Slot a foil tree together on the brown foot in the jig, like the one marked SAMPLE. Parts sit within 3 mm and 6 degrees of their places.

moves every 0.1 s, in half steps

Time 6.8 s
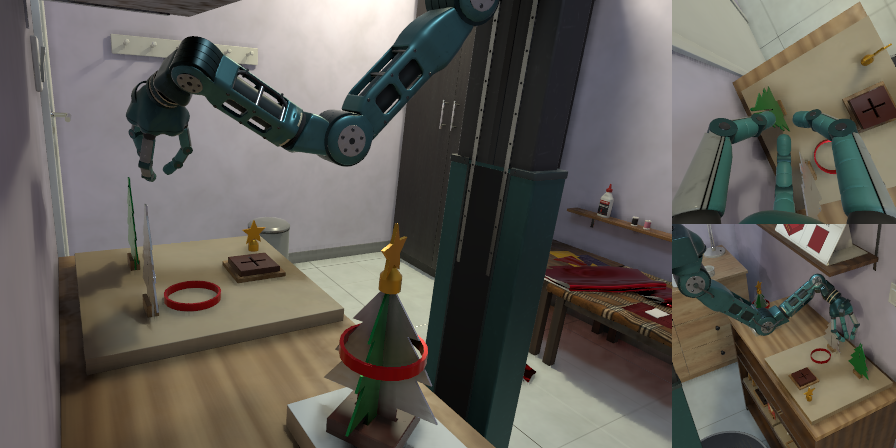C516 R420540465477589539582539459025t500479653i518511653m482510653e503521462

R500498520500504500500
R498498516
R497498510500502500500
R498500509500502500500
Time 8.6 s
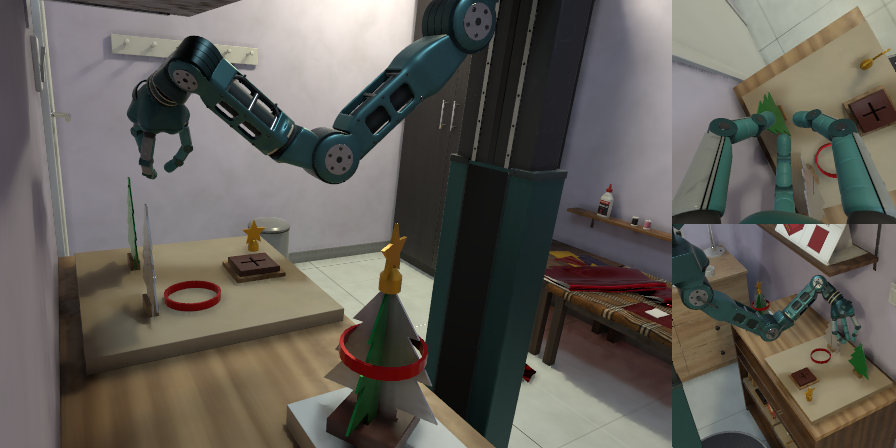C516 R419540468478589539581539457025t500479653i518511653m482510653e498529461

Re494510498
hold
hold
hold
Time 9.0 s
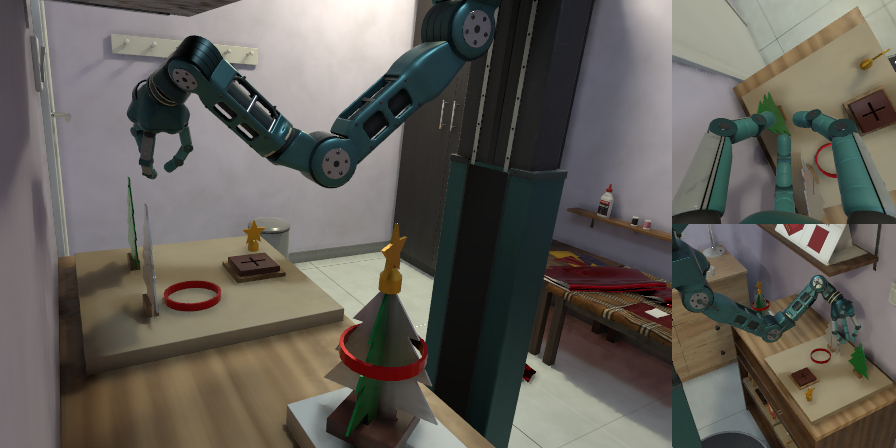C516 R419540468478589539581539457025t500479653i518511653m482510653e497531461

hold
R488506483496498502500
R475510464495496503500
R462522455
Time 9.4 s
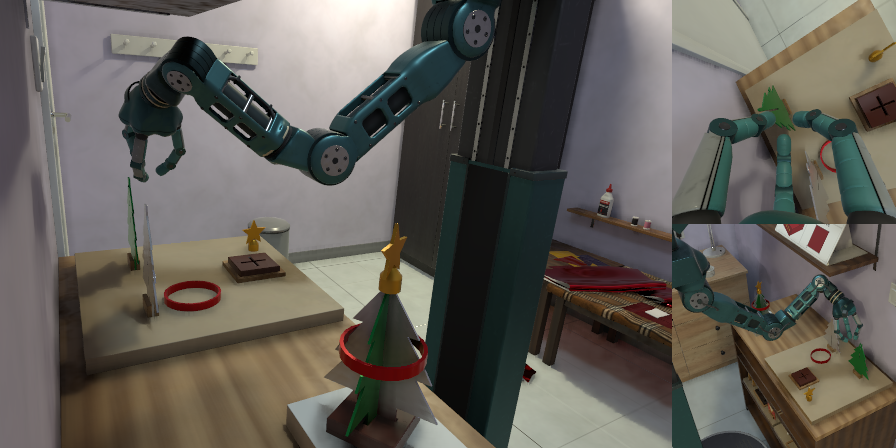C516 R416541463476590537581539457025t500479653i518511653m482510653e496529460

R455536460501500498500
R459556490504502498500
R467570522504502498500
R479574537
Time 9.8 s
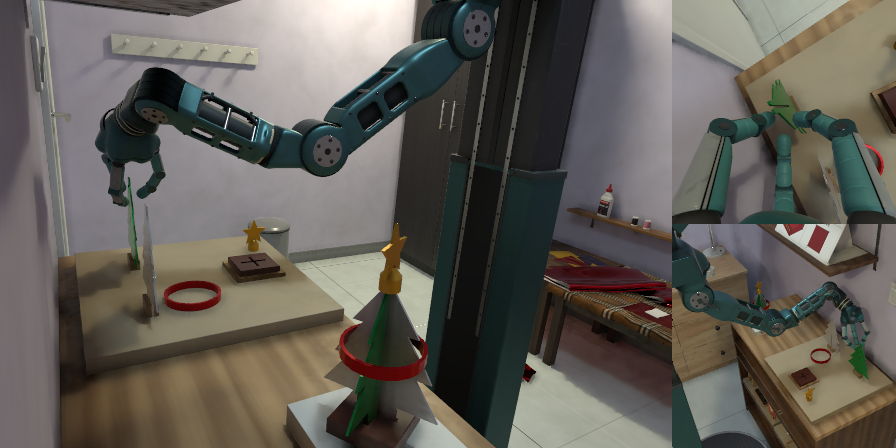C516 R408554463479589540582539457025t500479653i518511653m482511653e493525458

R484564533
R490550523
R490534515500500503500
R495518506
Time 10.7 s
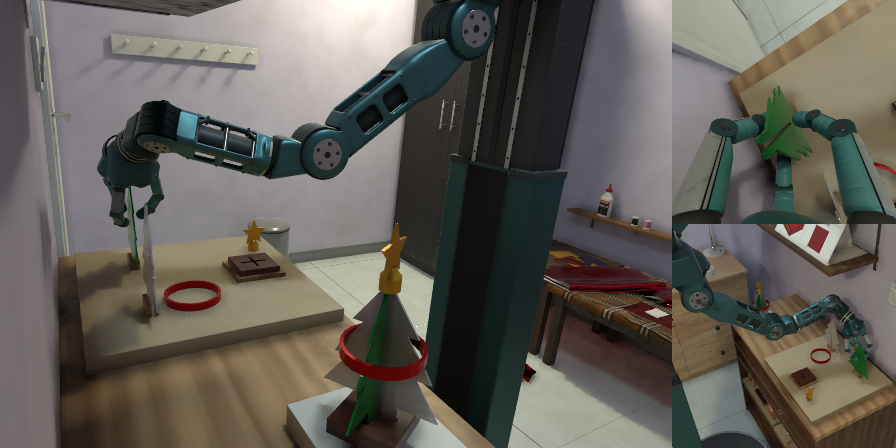C516 R406564467478589540581539457022t500481653i517510653m483510653e494527462

Rt500505500i495497500m505497500
Rt500505500i495497500m505497500
Rt500505500i495497500m505497500
Rt500505500i495497500m505497500
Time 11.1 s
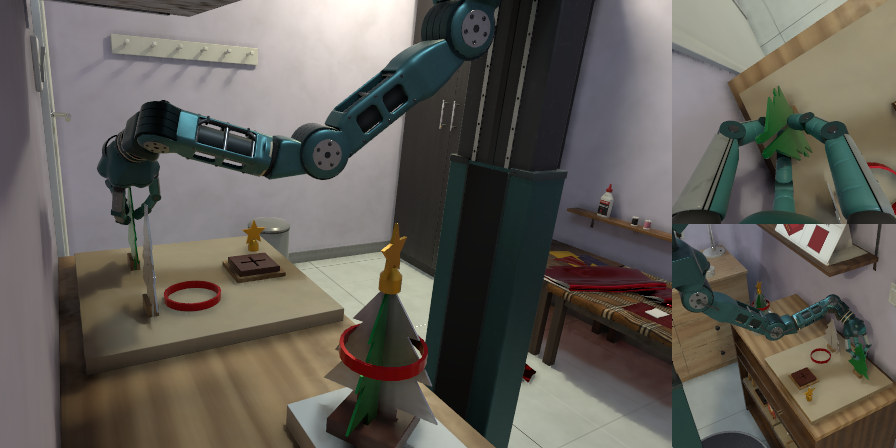C516 R406564467478589540581539457009t500488653i511506653m489506653e494527462

Rt500505500i495497500m505497500
Rt500505500i499499500m505497500
Rt500506499m501499499
Rt500507496i490494494m509495494
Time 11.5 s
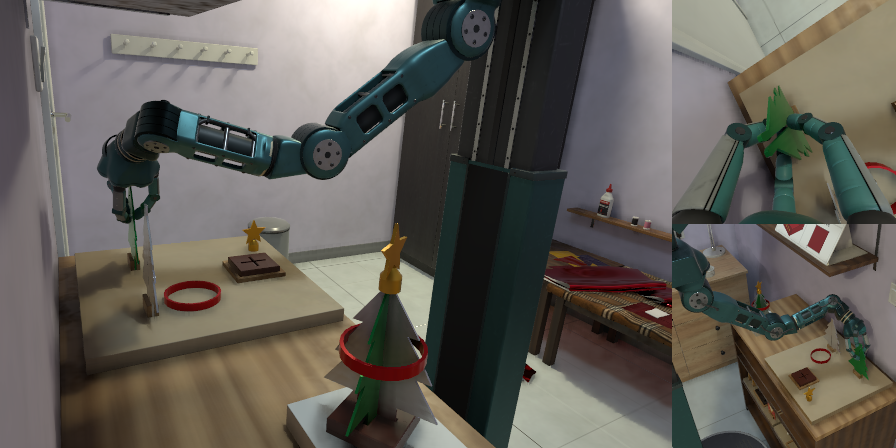C516 R406564467478589540581539457004t500492653i511506654m492505653e494527462

Rt500517489i474485482m523487483
Rt500526480i463479467m534481469
R500496500t500529478i461478463m535480465
R500488500
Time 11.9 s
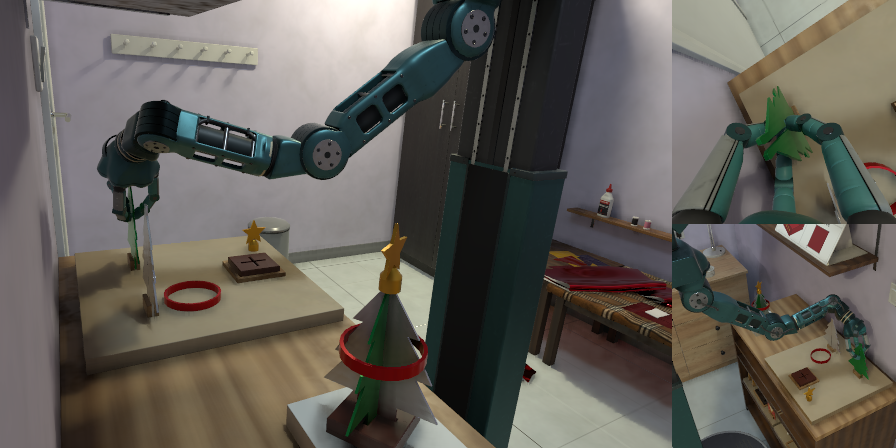C516 R406563468478589540581539457000t500494651i509505652m495503651e494527462

R502472501
R507454501
R529446502501500498500
R566450504
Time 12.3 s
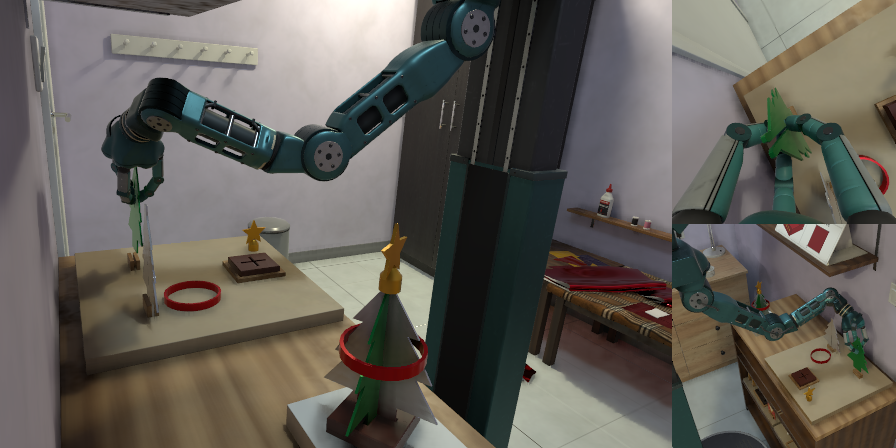C516 R410554468478589540582539457000t500494651i509505652m495503651e494528462

R596464507
R609478507
R613488508
R615494507
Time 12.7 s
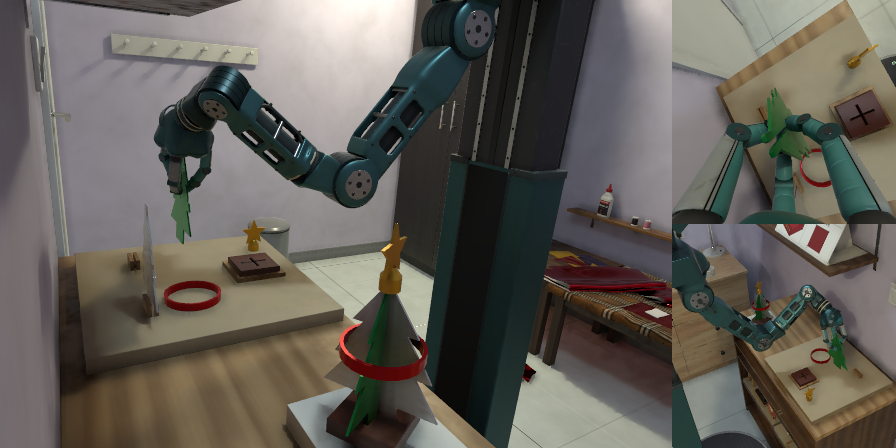C516 R433549469477589540581540458000t500494651i509505652m495503651e507540464

R615498507
R613500508
R606510508498502499500
R592522506
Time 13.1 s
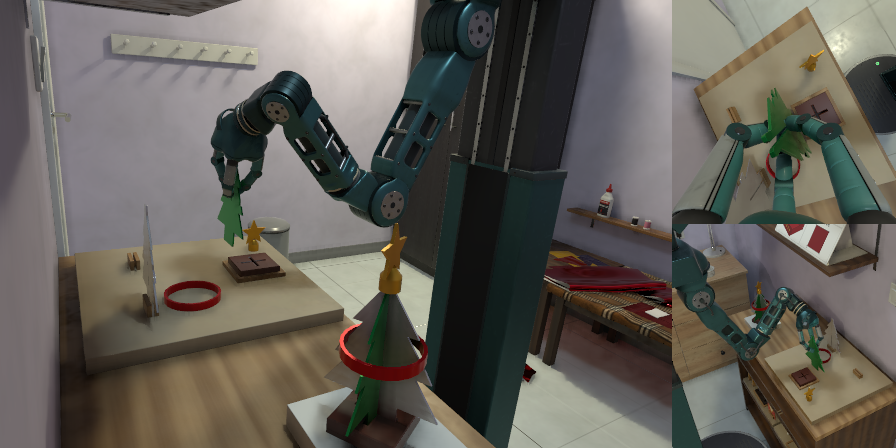C516 R455550471477589539581540457000t500494651i509505652m495503651e522549467

R567528505
R542528505501500498500
R522522502
R510512500
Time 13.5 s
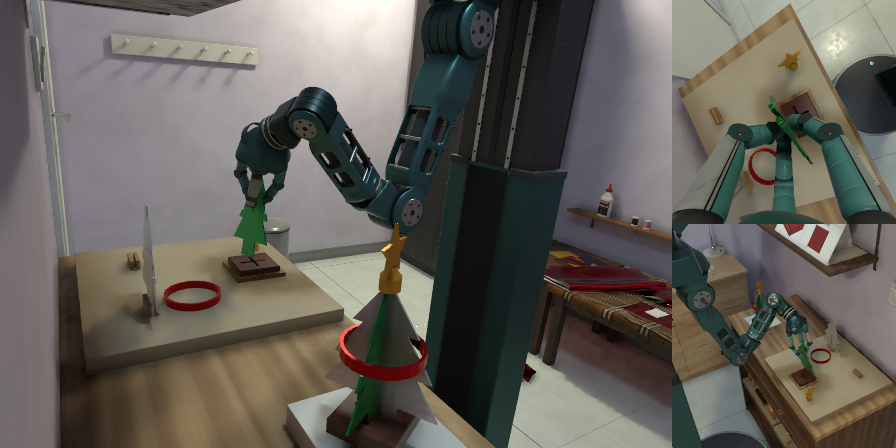C516 R464555471477589539581539457000t500498649i510506654m499501648e532553471

R504506501t500523482m529484472
hold
R500500500
hold
Ri461477462
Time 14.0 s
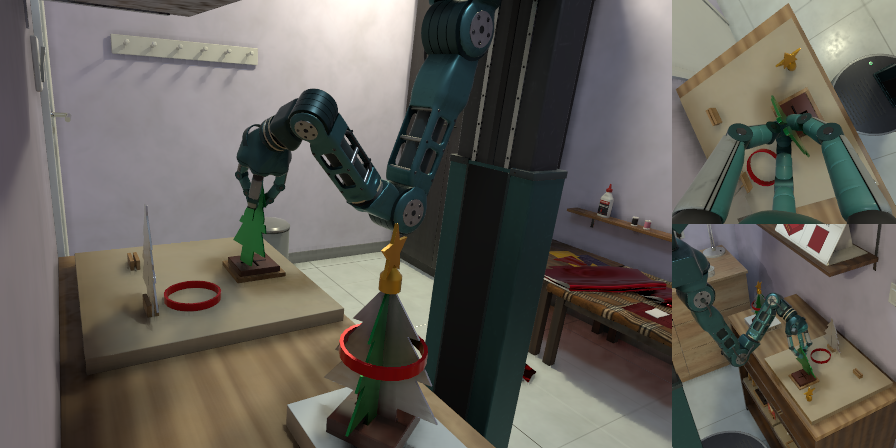C516 R464555472478589539581539457000t500497649i510506654m499501648e532553471

R500494500
R500486500
R500482500
R500486500
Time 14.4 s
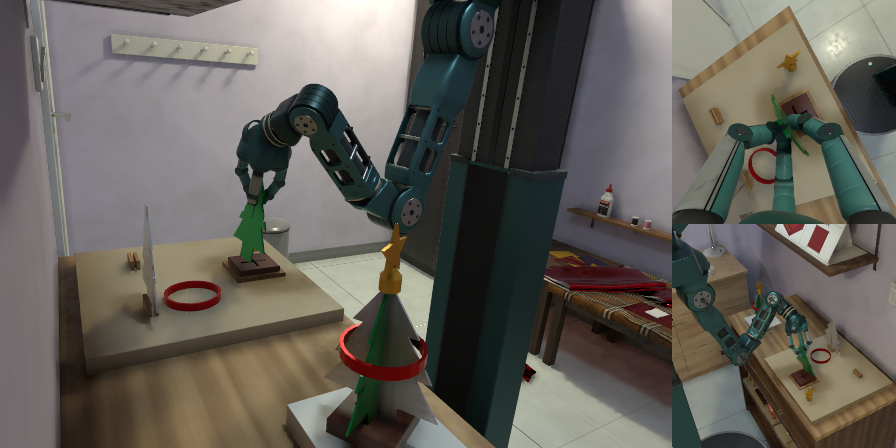C516 R464553471478589539581539457000t500497649i510506654m499501648e531552470

R500490500
R500494500
hold
hold
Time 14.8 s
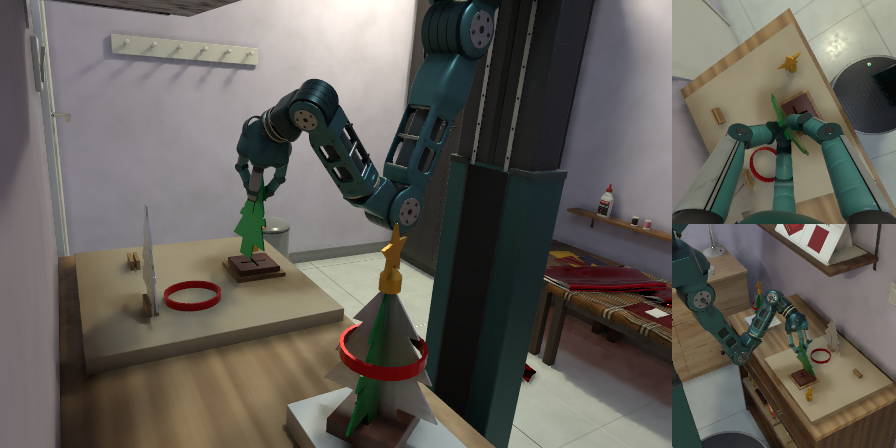C516 R464552472478589539581539457000t500497649i510506654m499501648e530552470

R498500499504502495500
R497500498507504491500
R495502496512506489500
R497506498512508489500
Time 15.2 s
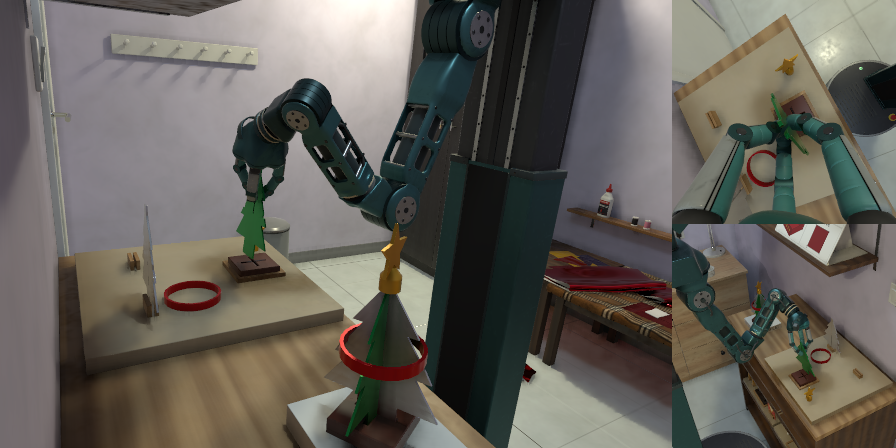C516 R464552471484588544582537457000t500497649i510506654m499501648e528551468

R497506498510508487500
R496504499509506489500
R497502500506504492500
R497502500505502497500
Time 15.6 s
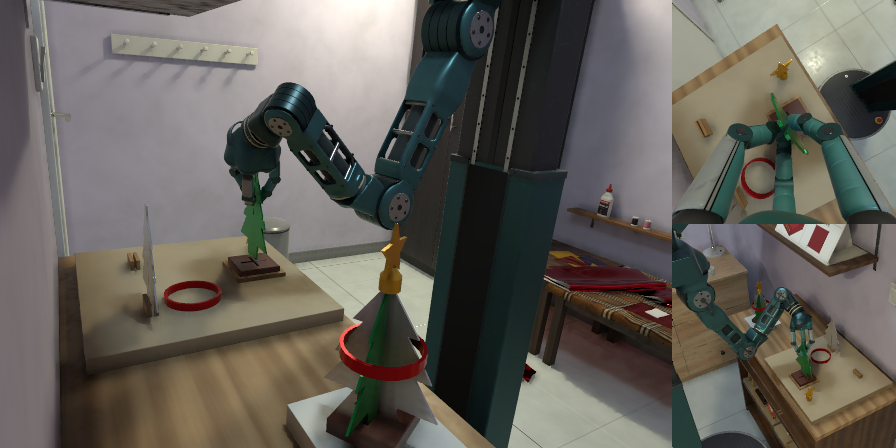C516 R463553471493586550583533455000t500497649i510506654m499501648e525549465

R498502499502502497500
hold
hold
hold
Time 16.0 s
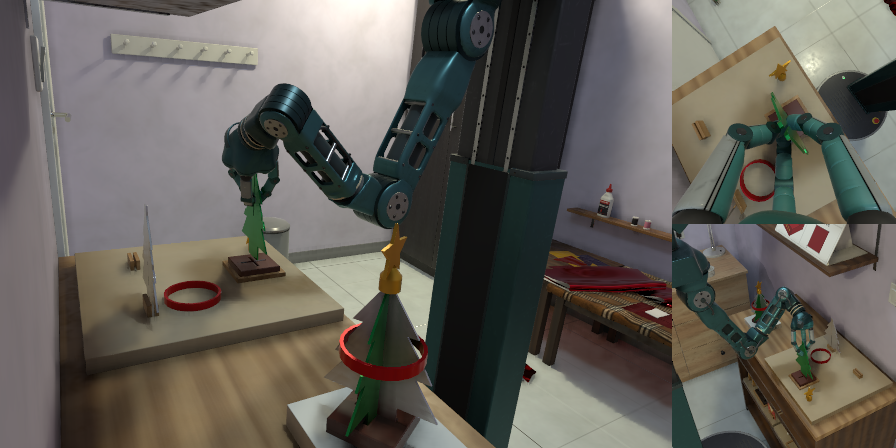C516 R463553471494586552583533455000t500498649i510506654m499501648e524549465

R503502500
R506504499
R504506498
R501508498
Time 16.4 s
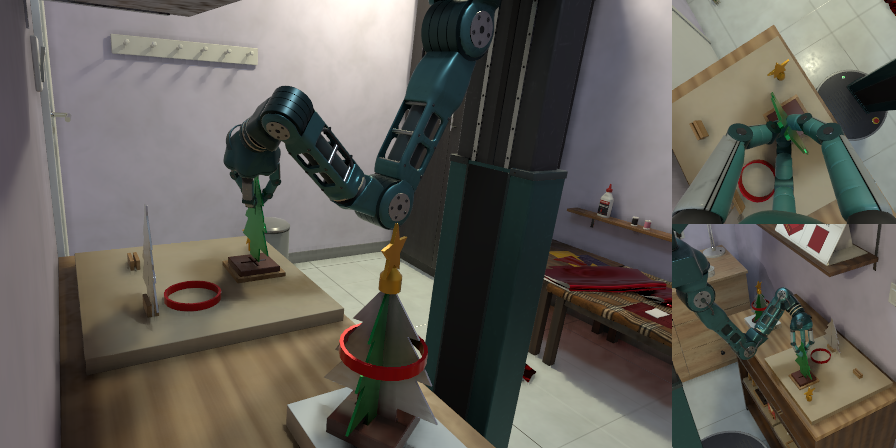C516 R464554471494586551583533455000t500498649i510506654m499501648e525549465

R500508500
R500508500
R500508500
R500506500
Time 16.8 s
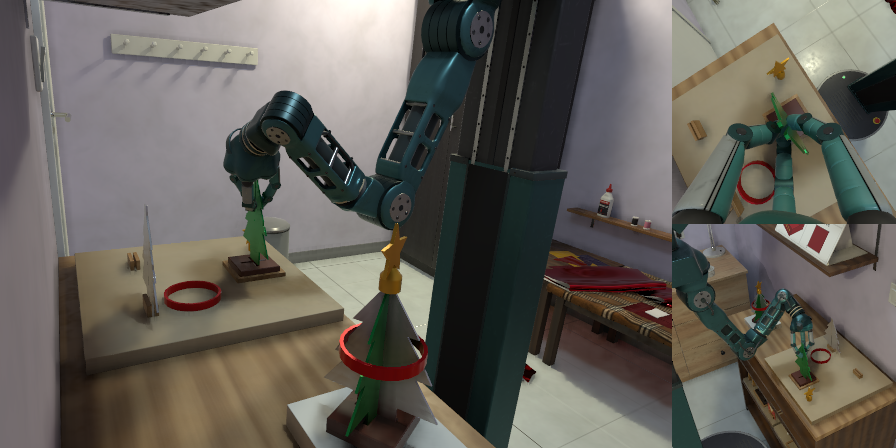C516 R464556471494585552583533455000t500497649i510506654m499501648e525550466

hold
hold
R500498500
R500494500
R498492499
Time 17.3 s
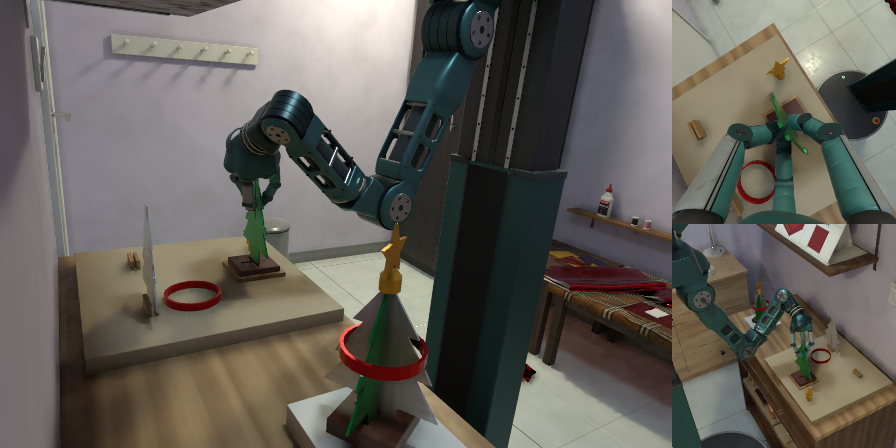C516 R464555471494586551583533455000t500497649i510506654m499501648e525549466

R500494497
R500496497
hold
hold
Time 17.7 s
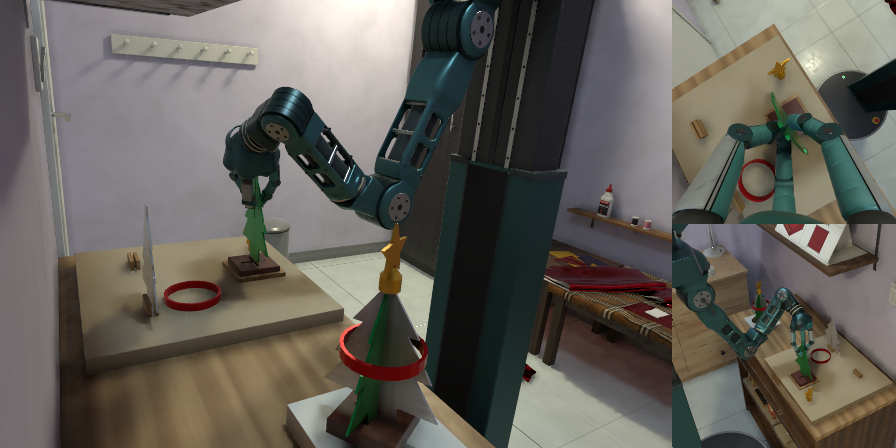C516 R464554470494586551583533455000t500497649i510506654m499501648e525549465

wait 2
R500502500
R500506500
R500508500
R500508500
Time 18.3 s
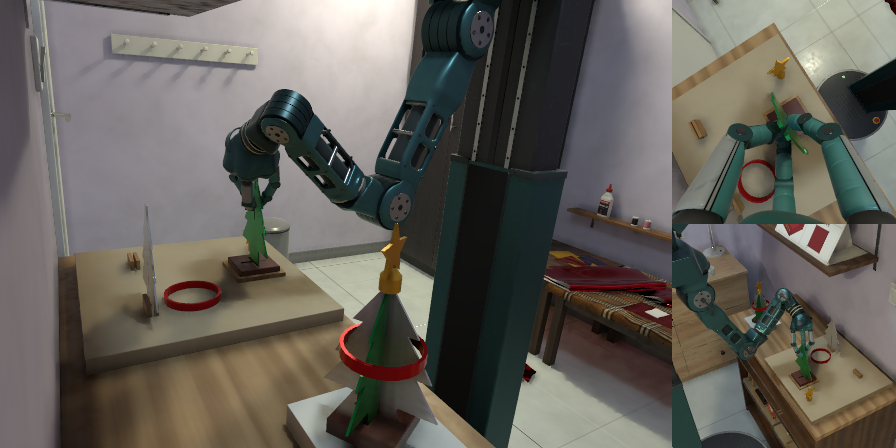C516 R463555470494586551583533455000t500497649i510506654m499501648e525549465

R500508500
hold
R500502500
hold
hold
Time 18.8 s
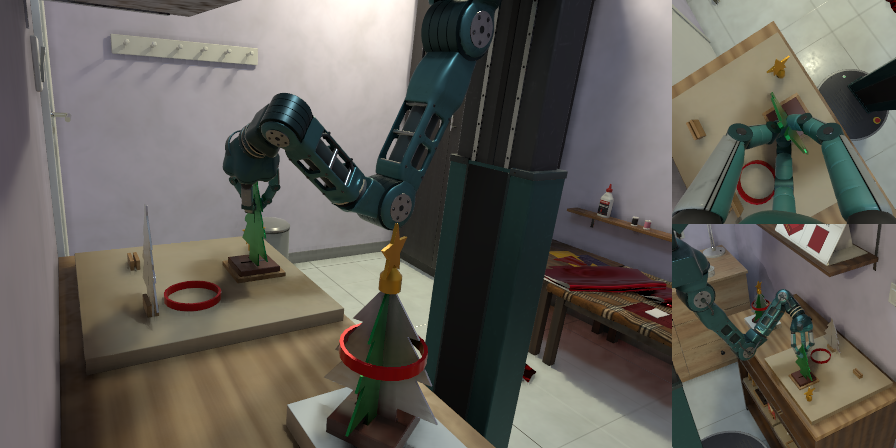C516 R463557470494586551583533455000t500497649i510506654m499501648e526550466

R500504500
R499510502
R500512503
R500510503
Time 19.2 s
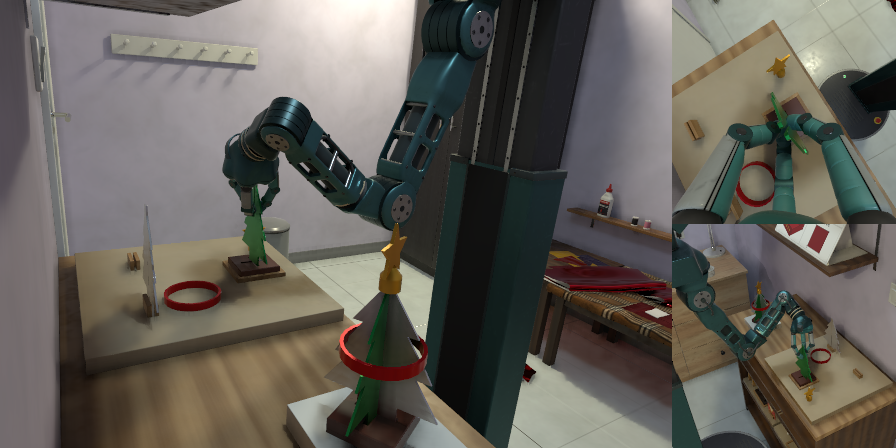C516 R463558471494586551583533455000t500497649i510506654m499501648e526550466

R499506502
hold
R500500500
hold
Rt500518487i468482474m523487480
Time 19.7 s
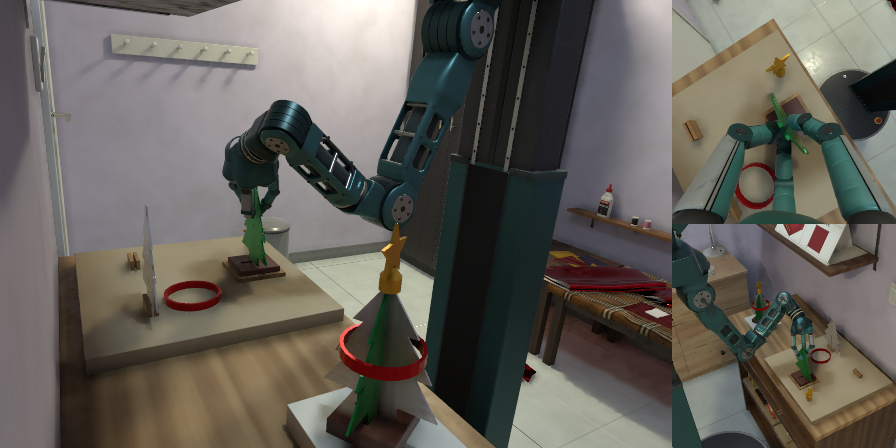C516 R463559471494586551583533455000t500497649i510506654m499501648e526550467

Rt500506496i488493493m509495494
Rt500499500i501500500m499500500
Rt500498500m499501500
Rt500499500i501501500m499501500
